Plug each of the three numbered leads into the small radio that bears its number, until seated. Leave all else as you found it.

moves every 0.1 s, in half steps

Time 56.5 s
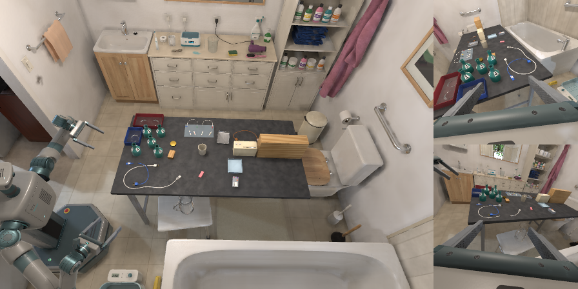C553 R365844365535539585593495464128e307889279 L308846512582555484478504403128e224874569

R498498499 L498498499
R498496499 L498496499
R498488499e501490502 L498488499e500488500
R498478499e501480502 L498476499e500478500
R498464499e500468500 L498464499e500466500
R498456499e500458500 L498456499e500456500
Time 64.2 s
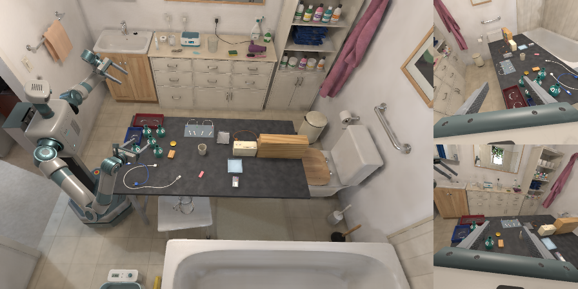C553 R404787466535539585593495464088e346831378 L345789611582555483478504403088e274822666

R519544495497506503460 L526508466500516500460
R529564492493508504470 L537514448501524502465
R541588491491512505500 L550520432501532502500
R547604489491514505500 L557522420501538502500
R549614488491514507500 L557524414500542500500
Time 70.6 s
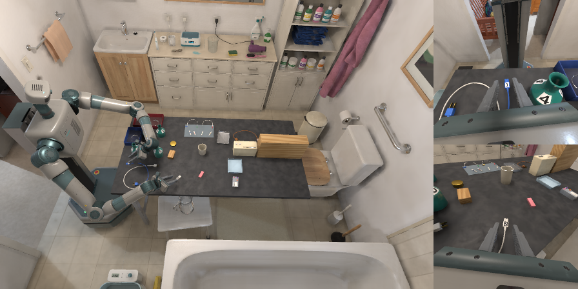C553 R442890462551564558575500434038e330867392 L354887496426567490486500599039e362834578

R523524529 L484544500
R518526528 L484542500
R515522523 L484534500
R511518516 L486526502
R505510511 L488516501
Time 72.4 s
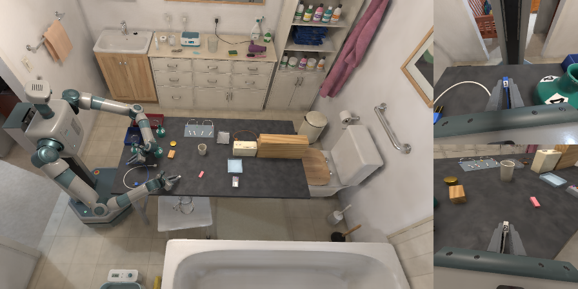C553 R446896467550565557575500434017e334868399 L350896496426567490487500599017e360840577

L498488501
L499478498500498500500
L499468496500496500500
L502456491500492500500
L503446487500488500500
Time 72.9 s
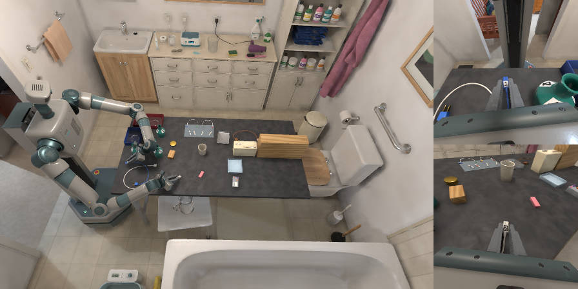C553 R446896467550565557575500434017e334868399 L350890495427567488483500599017e361837578

L505434482500484500500
L508422477500478500500
L511410472498474501500e512458521
R499496502 L512400468498468501500
R499492502 L515392463498464501500
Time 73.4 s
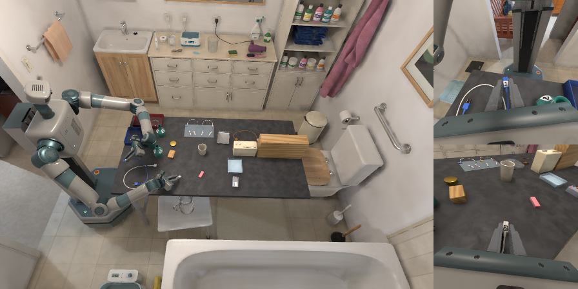C553 R446896467550565557575500434017e334869399 L353871488431567474465500594017e363829582

R499486502 L516388460498460501500
R496478501 L517388458498456501500
R494468500 L517386458498454501500
R490454501502500499500 L517386456498454501500
R486442502 L519386455501454502500
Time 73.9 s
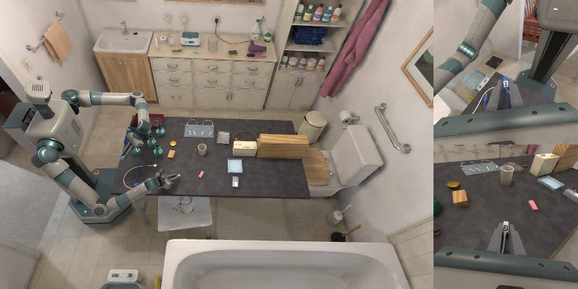C553 R445890467551564558575500434017e334867397 L357846478444567452435500576017e365817588

R480428503501502498500 L520386459499454502500
R476416503501502498500 L521384463498454501500e505424517
R471404500503502497500e504484484 L521384471498454499500
R465392501503502497500 L523382479499454498500
R459386503503504497500 L525384487498454501500
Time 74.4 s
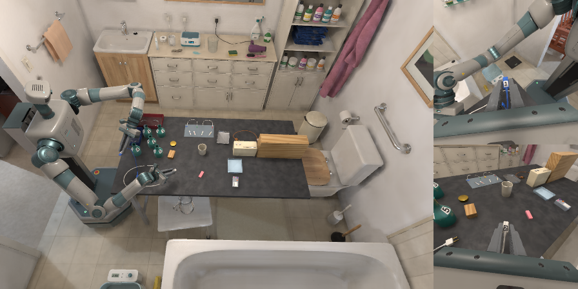C553 R440870467553562558574500432017e335864393 L363820471465568435412500548017e365799593

R457380502503504497500 L526382495498454501500
R453378503505504496500 L528380505498454501500
R451376503505502496500 L530378512500454500500
R451376503505504496500 L531380522500456500500
R455374502505504496500e527460492 L534386532499456498500
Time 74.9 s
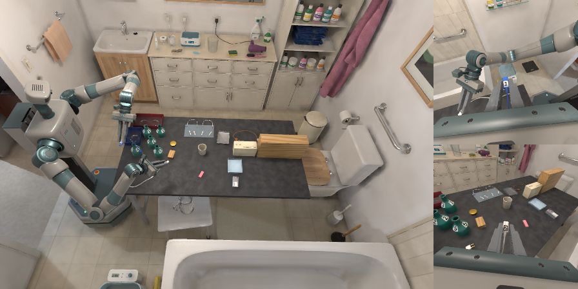C553 R429842467557558558571500430017e337856387 L370793473489567427401500514017e362778600

R457374504505504496500e533456499 L533394543498456499500
R459372503503504495500 L534404555498456499500
R462372504503504495500 L531416566500456500500e451428553
R464372504503504495500 L530428577500458500500e445436557
R468372505505504496500 L529440588500458500500
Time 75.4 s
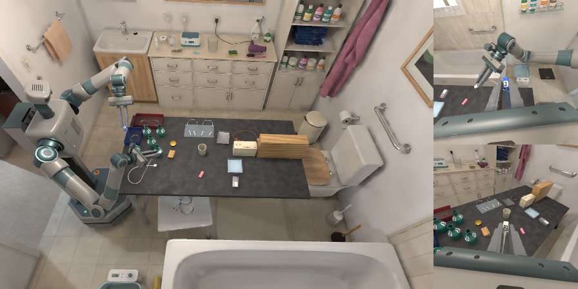C553 R421814467561555557568499427017e345844387 L378774486515567427402500480017e351760611

R470370504505504496500 L529452598500458500500
R474370505503504497500 L528466608502460499500
R474370505503504495500 L525478618502460499500
R475370507503504495500e543414521 L522486625502460499500
R475368507505504495500e540410524 L522492629500462500500
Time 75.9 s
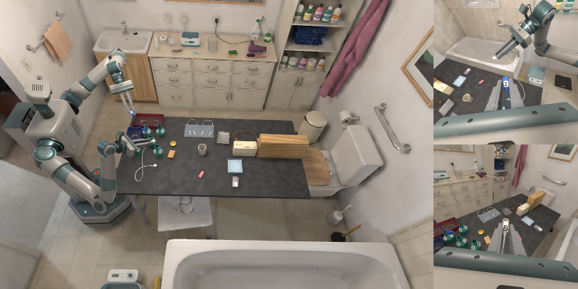C553 R416788468565551557566500425017e356825389 L384768509535567434412500453017e337755628

R477366506505504495500e535402521 L524494630500462500500
R476368505505506495500e520386498 L524496630500462500500
R476370503 L524494630502460499500
R475368501505506495500e507382494 L522494629502460499500
R476368503505504495500e499382496 L523494627502462499500
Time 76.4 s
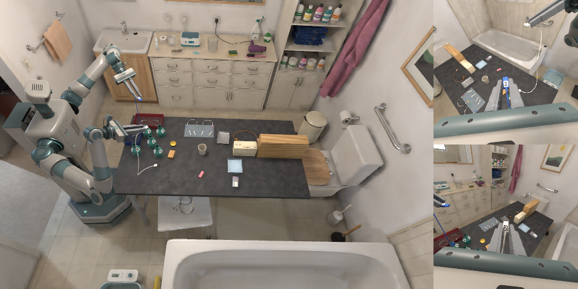C553 R411755469569547555563500422017e361800391 L390767541555566449432500427017e321758644

R478368502505506495500 L522496625500464500500
R480370502505504495500 L520496615501466502500e453514534
R483368505505504495500e489388513 L519494607500468500500e460510528
R487368504504506493500e483388513 L517494591502472499500e469506521
R490368501504506493500 L513496577502476499500e476510517
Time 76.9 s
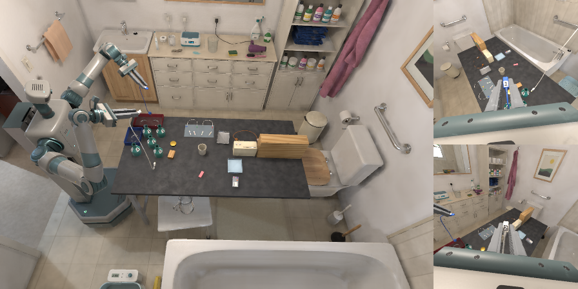C553 R408729470572544554560500420017e359773392 L395766564565566463450500413017e310761652

R492368500504504493500 L509496562502480499500e482506511
R496370501505504495500 L508496550500484500500
R501370502505506495500 L506498536500488500500
R502372501504508493500 L503498524500492500500
R502380501504506493500
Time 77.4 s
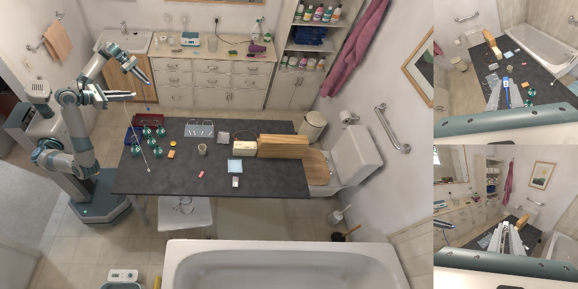C553 R408697471576539552557500418017e355750402 L397766576569567471461500408017e307763654

R502390501504506493500
R504406499
R504418499503504495500
R504434499503504495500
R502446499503504495500 L498498499
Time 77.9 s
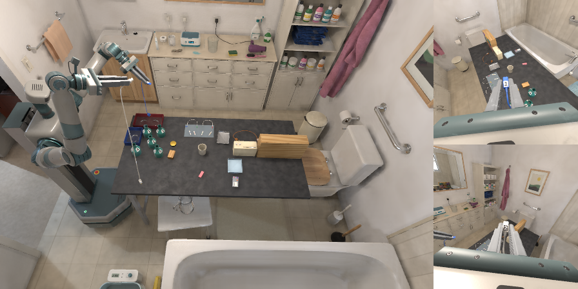C553 R409679472578536551555500416017e348734410 L397766576569567471461500408017e307763654

R499462498
R497474497
R497486497
hold
hold
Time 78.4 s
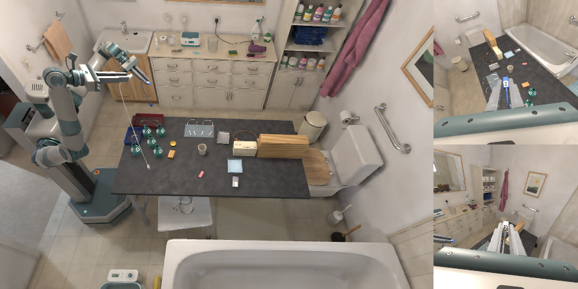C553 R410674472579535550554500416017e346730412 L397766576569567471461500408017e307763654

hold
hold
hold
R495498495 L496496495
R494498493 L496496493
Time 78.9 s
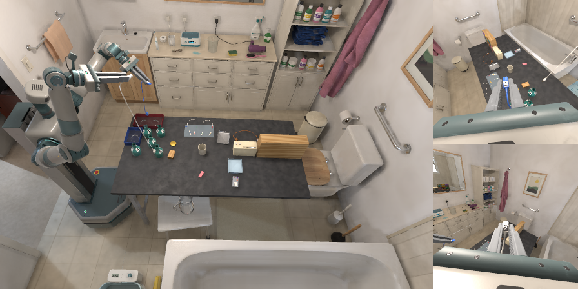C553 R410674472579535550554500416017e346730412 L397766576569567471461500408017e307763654

hold
hold
hold
hold
hold
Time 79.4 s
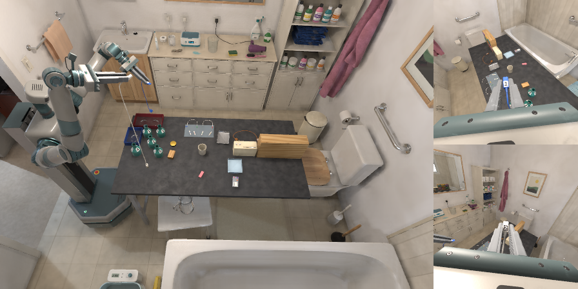C553 R409674471579535550554500416017e346730412 L397766575569567471461500408017e307762654

hold
hold
hold
hold
hold
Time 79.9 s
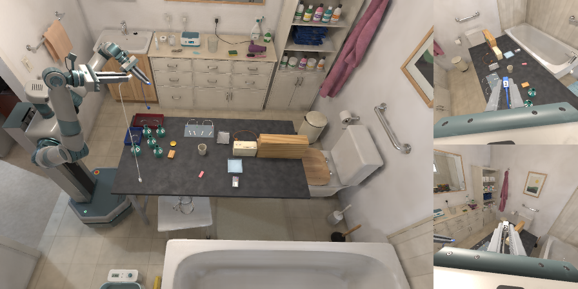C553 R409674471579535550554500416017e346730412 L397766575569567471461500408017e307762654

hold
hold
hold
hold
hold
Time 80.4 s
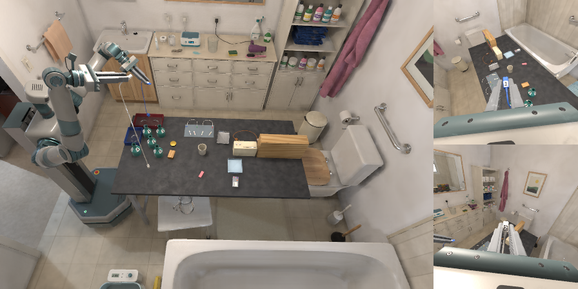C553 R409674471579535550554500416017e346730412 L397766575569567471461500408017e307762654

B499502498
B497506494
R495498497 B495511490
B494515486
B492519482
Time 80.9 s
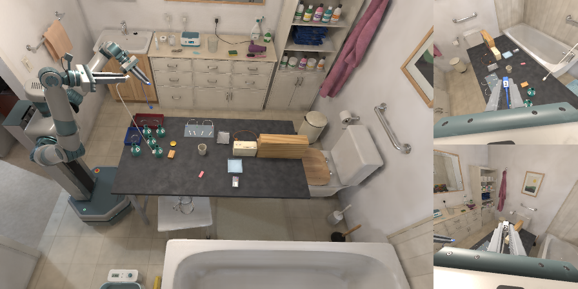C553 R406674470581534548551500414017e341730413 L397766575568567469458500409017e309762657

B490524479
B488528475
B487531471
B486535467
B484539464
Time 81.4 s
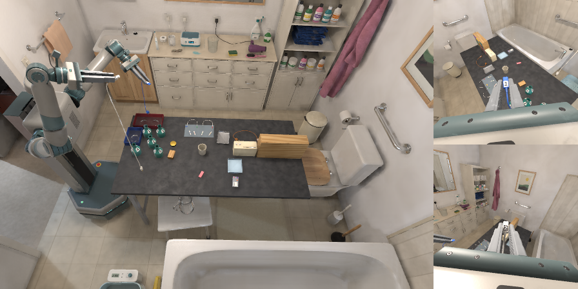C553 R394674470585534539541500409017e325730420 L397766575564567462449500414017e317762665

B483542461
B482545458
B480549455
B479552452
B478555449
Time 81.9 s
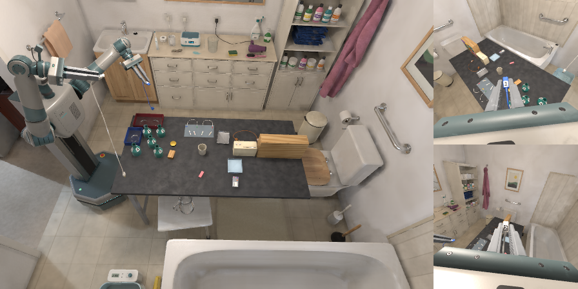C553 R376674472591534524526500403017e301731433 L397766575557567452435500424017e333762677

B478558447
B477560445
B476562443
B475564441
B474566439
